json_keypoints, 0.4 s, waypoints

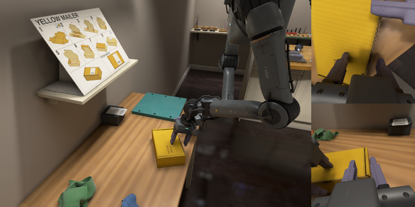R 277 69 924, 89 41 -21, 42 -91 1, 31. L 247 182 887, 23 10 -97, -90 -37 -25, 62. Base. Camera 158 954 1569, 23 -83 -51, -97 -26 0
{"right": {"points": [170.0, 19.4, 949.3, 265.9, 91.7, 924.3, 287.3, 45.4, 924.7]}, "left": {"points": [218.9, 169.9, 1003.2, 209.7, 166.5, 876.7, 283.5, 196.9, 897.4]}, "base": [0.0, 0.0, 0.000]}

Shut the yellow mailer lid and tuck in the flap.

{"right": {"points": [174.4, 14.3, 958.5, 275.0, 81.7, 938.7, 292.1, 34.3, 930.3]}, "left": {"points": [219.3, 170.0, 1013.4, 209.7, 166.5, 886.9, 283.4, 196.8, 907.2]}, "base": [0.3, 0.1, 0.000]}
